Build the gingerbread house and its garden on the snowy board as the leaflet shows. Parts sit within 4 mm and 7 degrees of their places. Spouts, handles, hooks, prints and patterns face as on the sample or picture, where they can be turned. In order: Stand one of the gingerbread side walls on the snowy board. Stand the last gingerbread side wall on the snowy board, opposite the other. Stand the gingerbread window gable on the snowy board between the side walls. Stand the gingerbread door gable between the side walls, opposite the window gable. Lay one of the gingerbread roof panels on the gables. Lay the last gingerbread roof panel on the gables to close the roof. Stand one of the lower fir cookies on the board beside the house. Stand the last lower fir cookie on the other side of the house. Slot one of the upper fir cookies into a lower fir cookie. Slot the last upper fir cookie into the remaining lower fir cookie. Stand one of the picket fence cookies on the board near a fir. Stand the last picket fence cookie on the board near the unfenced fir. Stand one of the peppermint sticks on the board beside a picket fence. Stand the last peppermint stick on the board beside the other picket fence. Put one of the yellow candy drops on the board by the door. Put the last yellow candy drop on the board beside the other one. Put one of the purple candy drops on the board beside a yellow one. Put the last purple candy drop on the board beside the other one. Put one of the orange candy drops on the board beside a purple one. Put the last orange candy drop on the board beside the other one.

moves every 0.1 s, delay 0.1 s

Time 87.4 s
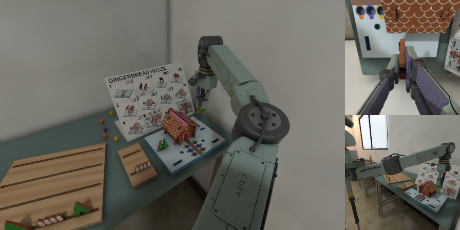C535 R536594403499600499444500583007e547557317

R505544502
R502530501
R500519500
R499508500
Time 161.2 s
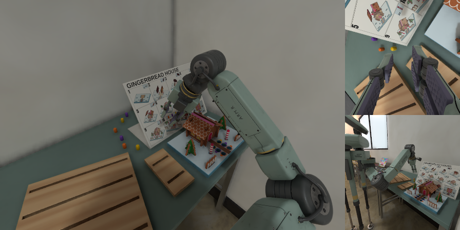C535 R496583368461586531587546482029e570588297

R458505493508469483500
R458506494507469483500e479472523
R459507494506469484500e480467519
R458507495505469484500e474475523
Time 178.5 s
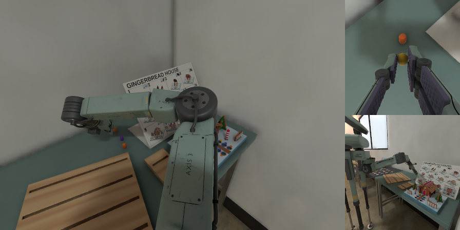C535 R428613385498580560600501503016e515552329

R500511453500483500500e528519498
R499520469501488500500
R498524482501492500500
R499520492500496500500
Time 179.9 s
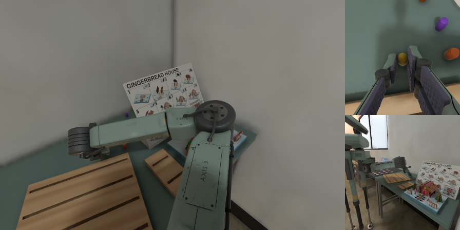C535 R428626367484579559596500526016e527561329

R500503500
hold
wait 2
R501501500500500500515
hold
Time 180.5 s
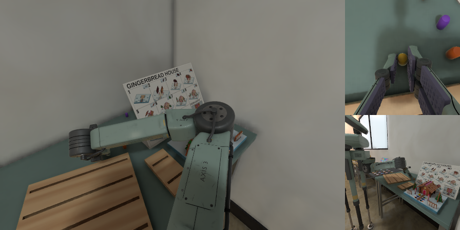C535 R428627367484579560596500526016e527562329

R500501500
hold
hold
hold
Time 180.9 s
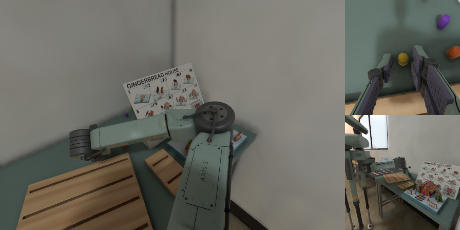C535 R428627367483579560596500527031e527562329

R500500500
R500493500
R500486501499501500500
R500481501495504502500
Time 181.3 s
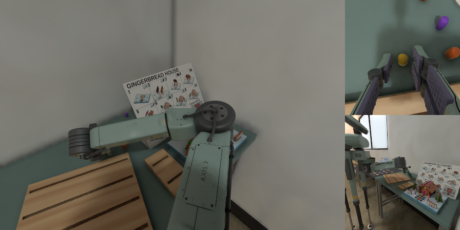C535 R428625367484579559596500526031e527561328

R500481501490508504500
R500488502483515506500
R499494503477520508500
R499498503475523507500
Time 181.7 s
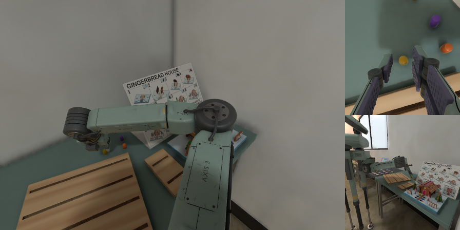C535 R428619368487588546599511508031e526560329

R499499503476525504500
R499499503476526502500
R499498503477525500500
R499499503479523499500
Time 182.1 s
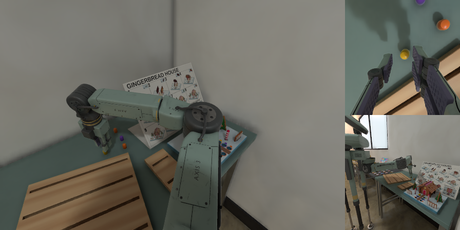C535 R428618369492599514593512467031e519564332

R499500503483520498500
R500503502490512498500
R500505501496505498500
R500505500499502499500
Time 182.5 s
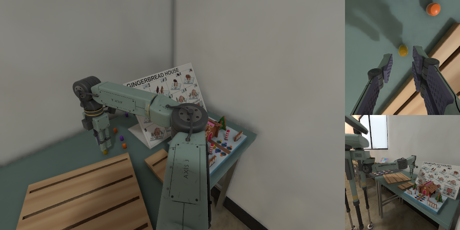C535 R427619370496600495583501444031e511566334

hold
hold
hold
R501505500
R501511499
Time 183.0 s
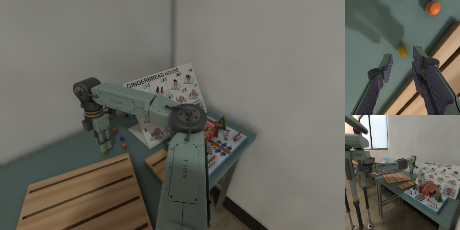C535 R427620370496600494582500443031e510567334

R501514499
R500512500
R500509500
R500507500
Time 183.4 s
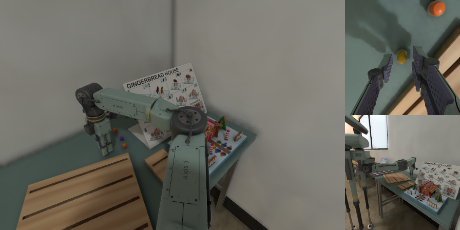C535 R428625370496600494582500443031e511569334

hold
R500501500
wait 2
R500500500500499500479
hold
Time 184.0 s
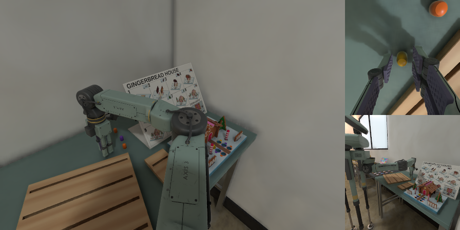C535 R428626370496600494582500443031e511570334

R500500500500500500500
hold
hold
hold
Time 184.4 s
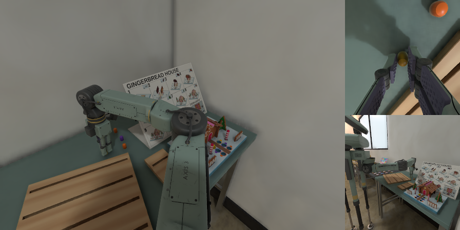C535 R428626370496600494582500443016e511570334

hold
R500500500500500500494
R500496500
R500489500
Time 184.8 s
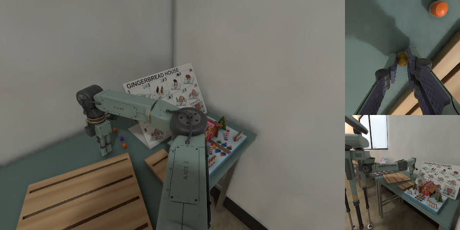C535 R428626370496600494582500443015e511570334

R507480500500502500500
R518471499500504500500
R532471497500507500500
R543479496500510500500
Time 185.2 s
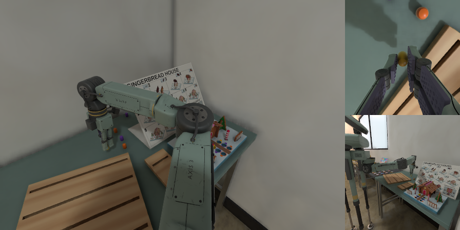C535 R433617369496600495580500440015e515566333

R549488496500512499500
R552492496499513499500
R553494495499514499500
R553495494500515499500e542499477
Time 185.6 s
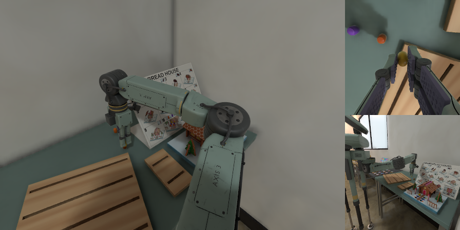C535 R454611367495600496567500426015e533561326

R552494493500515499500
R553491492500516500500
R551488492500517500500
R550486492499517499500
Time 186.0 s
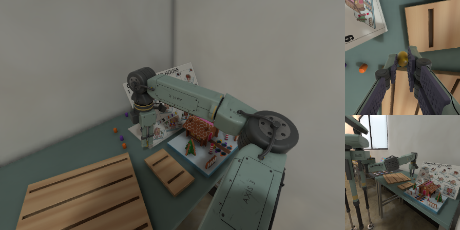C535 R477608364495600498548501412015e551560314

R549484492499517499500
R549481494500518500500
R549481496500518500500e522494470
R550480500500518500500
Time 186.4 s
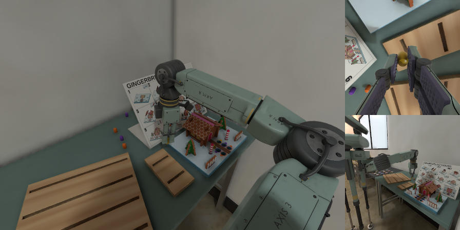C535 R498600361494600499523501403015e564556300

R550481504499518500500
R549483507499517499500
R550487511500517499500
R549490515500516500500
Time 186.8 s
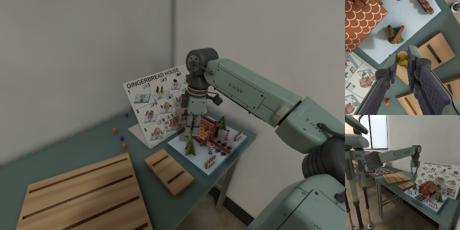C535 R520593363494600500497500400015e570553289

R549494518500516500500
R549500520501516500500
R546510521501515500500e502509503
R543520521500514500500
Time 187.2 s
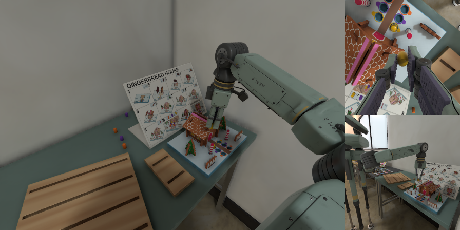C535 R542591370493600502473500404015e572552286

R534532519500513499500
R524543516501512499500
R512546513501509500500
R503543511501506500500
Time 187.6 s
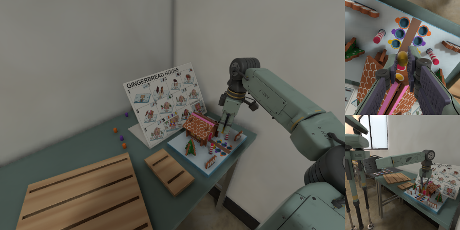C535 R555606378493600503455500410015e573559288

R498533509500504500500
R497522507
R498511504
R499504502
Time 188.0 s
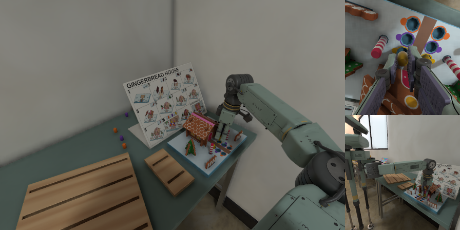C535 R555618381493600503451499413015e573566290

hold
hold
R500502499
R500505499
R500506499
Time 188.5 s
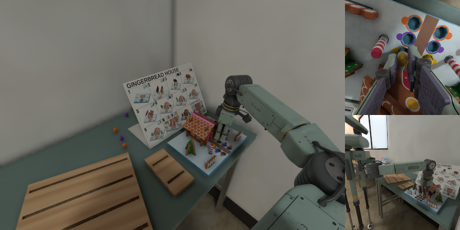C535 R555619381493600503451499413015e573566291

R500507499
R500507500501500499500
R500507500
R500505500500500500500
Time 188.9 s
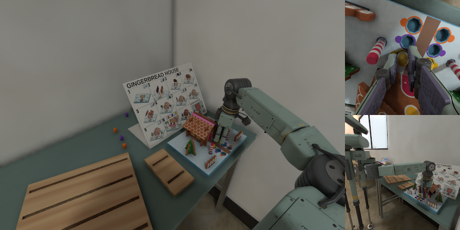C535 R555622381494600504451500413015e573568290

R500504500
hold
R499501500
hold
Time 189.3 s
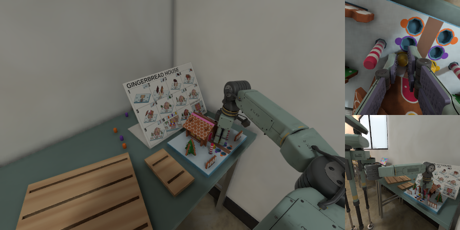C535 R555624381494600503451500413015e574569290

hold
R500500500500500500510
R500500500500500500506
hold
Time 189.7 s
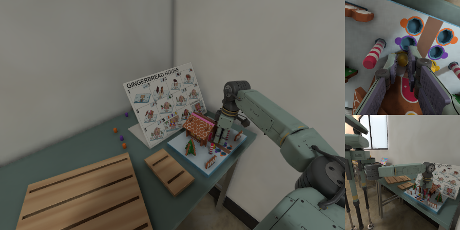C535 R554624381494600504451500413018e574568290

hold
R500499500
R500493500
R500484499500499500500
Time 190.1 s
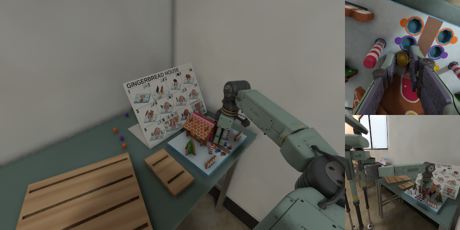C535 R554623381494600503451500413021e574568290

R500472491500497500500
R499465480501495500500
R491468468501492499500
R480476461501491499500e511489471
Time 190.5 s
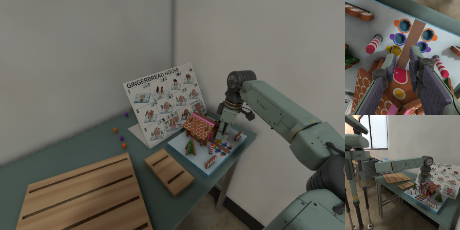C535 R554611375494600504456501410021e575563286

R468484460500490499500e509493475
R461491463500489499500e506495482
R455495467500488499500
R452498470500487499500
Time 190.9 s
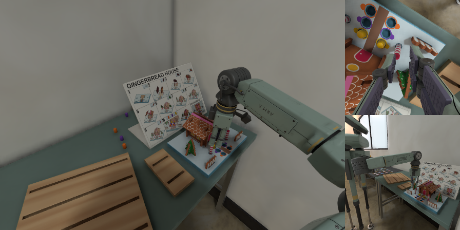C535 R540605359496600505471504404021e578559275

R452501474500487499500
R449502476501487499500
R448503477500486499500
R448503478500486498500e491497520
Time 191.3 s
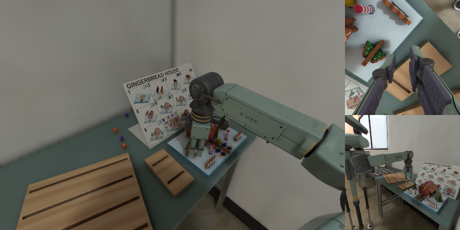C535 R519605348498600506490506401021e578556275

R447503480501485498500
R447504481501485499500
R448504483500486499500
R447505485500485498500
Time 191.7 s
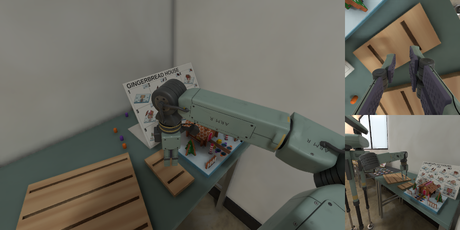C535 R496607339500600507512507401021e573554285

R446505486500485498500
R446505488500485498500e467495540
R447505491500486499500
R446505493500486499500
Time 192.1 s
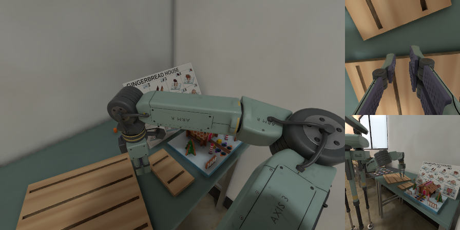C535 R473609334502600507534506406021e560549301

R446505497500486498500
R445506502500485498500
R447506510501486498500e449503532
R451505519501486499500
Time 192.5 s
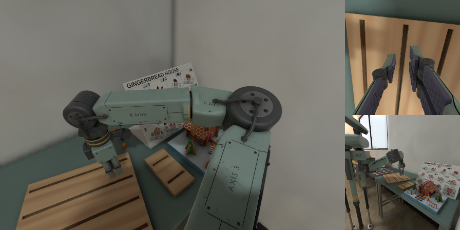C535 R449611334504600508553504416021e539547317

R461504532500487499500
R471503544500488499500
R483502552500488498500
R493501556501488498500
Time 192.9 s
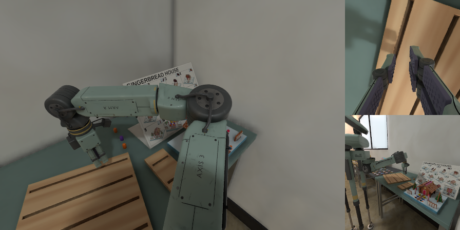C535 R433613349505600508569502427021e521550327

R502501556501489499500
R508502557501490499500
R513503556501492499500
R515505554501493499500
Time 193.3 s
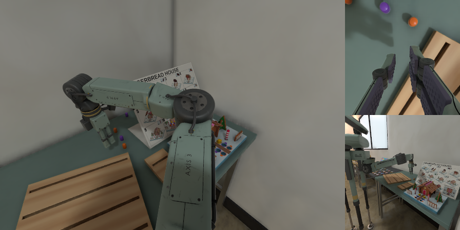C535 R434613372507599509579500439021e513554330

R515508545
R512511533501498500500
R509511519
R505509507
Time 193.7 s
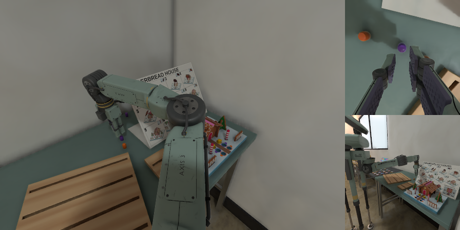C535 R439617389507599509583500444021e509559332

R502505501
hold
hold
hold
hold
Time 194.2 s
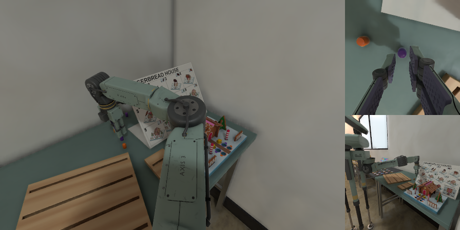C535 R439619390507599510583500444021e510560333

R501500501
hold
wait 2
R500506501500501500510
R500511501
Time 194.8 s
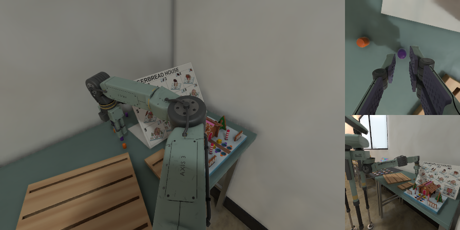C535 R440619390507599510583500444021e510560333

R500514501
R500512500
R500510500
R500507500
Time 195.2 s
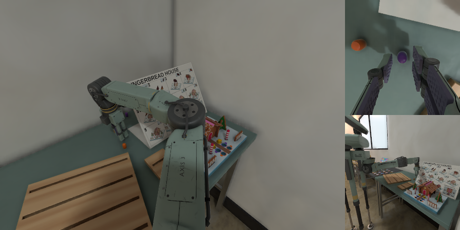C535 R440624390507599510582500443031e510562333

hold
R500501500
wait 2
R500500500500500500478
hold
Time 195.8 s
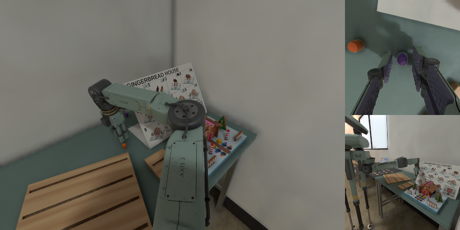C535 R440626390507599510582500443031e510563333

hold
hold
hold
hold
